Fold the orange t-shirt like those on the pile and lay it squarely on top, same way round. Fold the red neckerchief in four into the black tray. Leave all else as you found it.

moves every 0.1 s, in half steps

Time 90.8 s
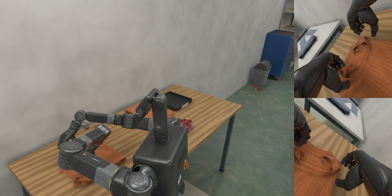C525 R386726536500600500426500432046t515516624i521578625m504577625r487577622l472580609e478689562 L418727510500600500594500534045t515483624i521423625m504423625r488423622l472421609e424662444

R541506559500496500500 L539516575501504502500e539566564
R534510547499496498500 L530518559501504502500e537548554
R524506533 L523512542
R514504514 L513508521
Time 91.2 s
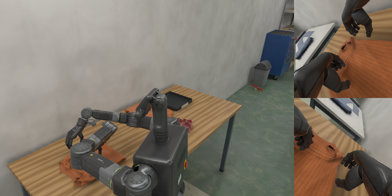C525 R393728547500600499428500430046t515516624i521578625m504577625r487577622l472580609e484691567 L425730523500600499595500531045t515483624i521423625m504423625r488423622l472421609e431671455

hold
hold
hold
hold
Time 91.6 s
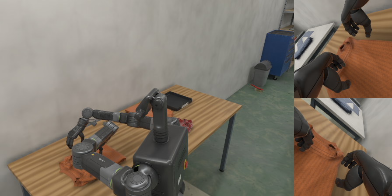C525 R393729547500600500428500430046t515516624i521578625m504577625r487577622l472580609e484691568 L425731524500600500595500531045t515483624i521423625m504423625r488423622l472421609e431672456

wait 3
L500496496
hold
hold
L501498497
hold
R500504496504500499500 L499502496502500495500
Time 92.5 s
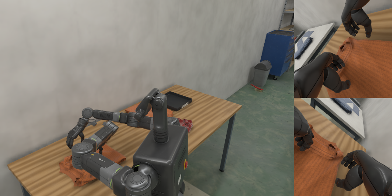C525 R393729547500600500428500431046t515516624i521578625m504577625r487577622l472580609e484691568 L425731524500600500595500531045t515483624i521423625m504423625r488423622l472421609e431672455

R499514492509500494500 L496510495504500490500
R497522486511500489500 L493516494507500484500
R496524484511500489500 L495518493506500483500
R497524486513500488500 L493516494507500480500
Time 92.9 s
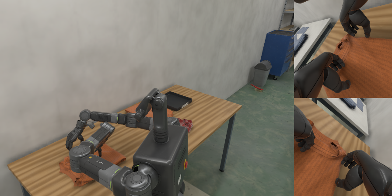C525 R393733546506600506428508431046t515516624i521578625m504577625r487577622l472580609e481690565 L424734523509600503595490531045t515483624i521423625m504423625r488423622l472421609e429674452

R498526486513498488500 L496516495507500480500
R492520480510500492500 L488514487505500485500
R478510468505500496500 L477508475501498493500
R468502457 L467504461501498497500
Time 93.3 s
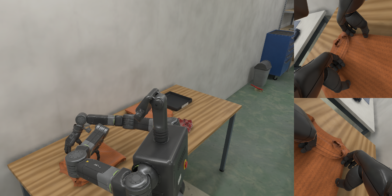C525 R391737542512599512429517431046t515516624i521577625m504577625r487577622l472580609e477690560 L422737521520598506593479531045t515483624i521423625m504423625r488423622l472421609e426677447

R464500452 L465502456502496499500
R465500451 L463502457e478496461
R465500451 L465500460500496500500
R466500453 L465500460
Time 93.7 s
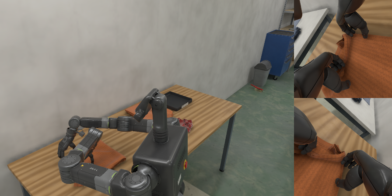C525 R383738533512599512429517431046t515516624i521577625m504577625r487577622l472580609e469688551 L414737513520598507592479533045t515483624i521423625m504423625r488423622l472421609e422677439

R467500455 L466500458499496503500
R468500457499502503500 L465500456
R468500457497502503500 L463500457497496503500
R468498459497502503500 L463502457499496503500
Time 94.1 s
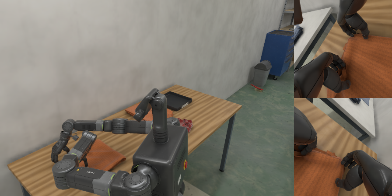C525 R376739524512599511429516432046t515516624i521577625m504577625r487577622l472580609e463686540 L407738505518598507591480535045t515483624i521423625m504423625r488423622l472421609e419677431

R468498457 L463502457500496504500e488494464
R473488465496502506500 L475490458497498508500
R484470476492502512500e500488506 L493470462493500516500
R494456491489504515500 L510456466491500521500
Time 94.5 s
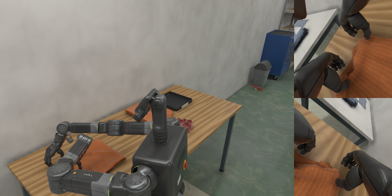C525 R370736517508599507427511432046t515516624i521577625m504577625r487577622l472580609e459682532 L401736496513599505592486537045t515483624i521423625m504423625r488423622l472421609e416674425

R503452497487502516500 L517452467490500523500
R502460495487502512500 L513462473492500518500
R501478497 L507480484496500510500
hold
